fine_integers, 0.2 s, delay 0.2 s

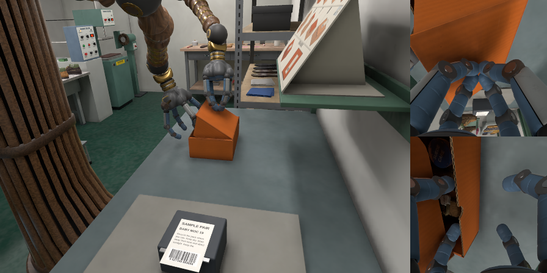R 552 69 73, 39 -3 -92, -60 75 -28, 99, tips 0 -60 179, 60 0 179, 0 59 178, -57 1 179. L 672 84 161, 4 -38 -92, 76 61 -22, 7, tips 0 13 180, 11 0 179, 0 -13 179, -13 0 179. Base. Camera 757 -877 500, -13 89 -44, 99 13 -4
55224,6946,7261,-9702,25887,-2364,9928,0,-5952,17909,5968,-9,17904,-10,5936,17846,-5663,115,17869,67160,8386,16098,12053,26342,-4986,660,0,1278,17957,1079,32,17870,-50,-1342,17937,-1262,3,17926,0,0,0

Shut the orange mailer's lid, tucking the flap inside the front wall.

55076,7060,7396,-9245,24642,-2971,9894,0,-5968,17905,5939,-17,17898,-7,5910,17845,-5960,-85,17870,66146,8479,14923,12063,26355,-5004,419,0,1167,17904,1215,17,17905,-33,-1221,17883,-1115,9,17881,2,1,-2
